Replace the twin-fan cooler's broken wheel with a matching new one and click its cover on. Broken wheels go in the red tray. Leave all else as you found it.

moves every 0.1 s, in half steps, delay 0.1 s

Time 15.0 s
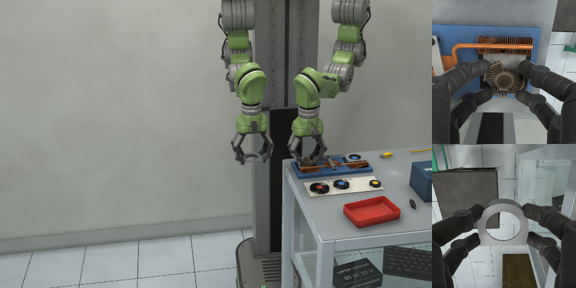C526 R518693613500600500599500511038t519472646i518526646m482532646r482466646e515654686 L562701622500600500401500489029t519523646i518478646m482479646r482521646e596658688

Ri502467486m502461484r502537486 L518468468496496499500
Ri502467486m502461484r502537486 L528480444493494499500
Ri502467486m502461484r502537486 L538492425493494499500
Ri502467486m502461484r502537486 L545496412493492499500t500491498i500512497m500511497r500488497
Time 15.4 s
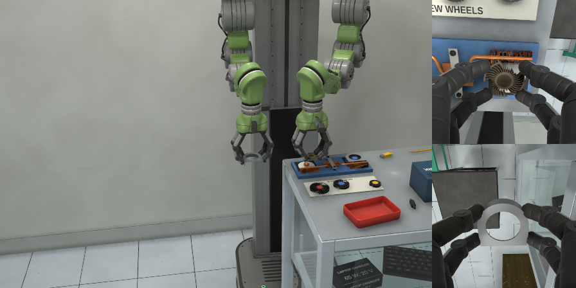C526 R518693613500600500599500511038t519472646i518526646m482532646r482466646e515654686 L565695615501600497401500487029t519523646i518478646m482479646r482521646e596654684

Ri502467486m502461484r502537486 L548500407490492499500t500490497i500514496m500512496r500487496
Ri502467486m502461484r502537486 L547500405489492497500t500489497i500516495m500514496r500485495
Ri502467486m502461484r502537486 L547500405489492497500i500517494m500515495r500484494
Ri502467486m502461484r502537486 L547498405490492499500t499489496
